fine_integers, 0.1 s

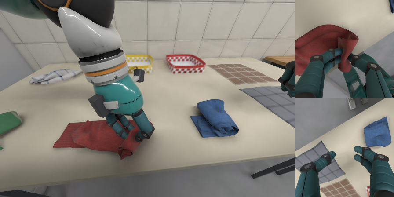R 367 -355 927, 0 -1 -100, 33 94 -1, 45, tips 0 -32 146, 12 30 147, -12 30 147. L 316 31 837, -8 -17 -98, -49 -85 18, 7, tips 0 12 144, 12 -12 145, -12 -12 145. Base. Head 0 40. Camera 193 0 1050, 77 0 -64, 0 -100 0
36748,-35467,92730,-5290,-30951,95,4479,0,-3150,14558,1152,3039,14702,-1151,3039,14671,31625,3120,83719,28591,-7682,-449,697,0,1210,14384,1151,-1176,14544,-1152,-1218,14482,0,0,0,-16,6968

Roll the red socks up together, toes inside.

36748,-35470,92730,-5289,-30951,103,4502,0,-3161,14555,1151,3051,14695,-1152,3050,14664,31901,3544,83937,28031,-6743,-598,0,0,80,13861,1152,-318,14231,-1151,-473,14206,-1,-14,0,-30,6971
